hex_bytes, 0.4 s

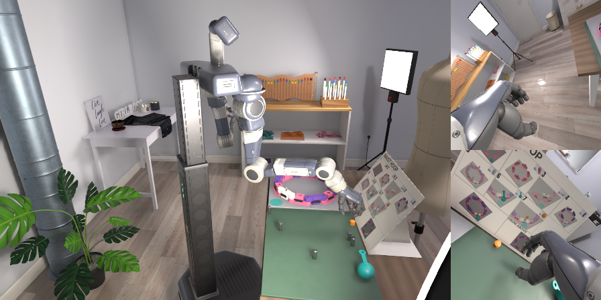R 476 736 1059, -1 100 1, 99 1 -13, 29, tips 15 25 125, 24 69 125, 6 69 125, -10 40 66, -21 39 59. L 50 637 1884, 0 100 0, -91 0 -42, 49, tips 15 -15 124, 21 -79 125, 4 -79 125, -12 -79 122, -28 -81 109. Base. Camera 849, -2 38 93, 100 4 0

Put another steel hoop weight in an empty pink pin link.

6397FA93F7FE7F587DB178008008008008008008008008008008008008008008008008008008008008007DC800800800800800800800800800800800800800800800800800800
